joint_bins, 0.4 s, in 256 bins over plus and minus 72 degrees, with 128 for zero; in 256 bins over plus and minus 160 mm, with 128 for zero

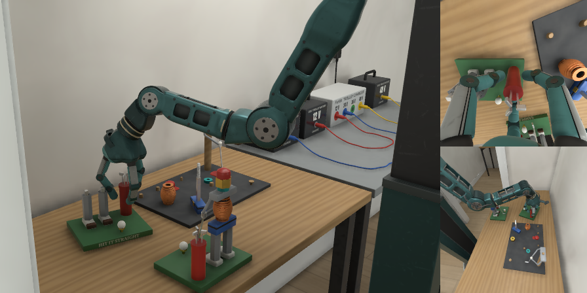R joints -21 18 84 14 -63 159, 514 196 67, 2 1 -100, -76 -65 -2, 36, tips 0 -27 152, 23 13 153, -23 13 152. Torso joints 753. Camera -384 936 606, 60 -72 -34, -77 -64 2

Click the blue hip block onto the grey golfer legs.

128 130 142 126 112 132 63 128 128 128 128 128 128 128 128 128 128
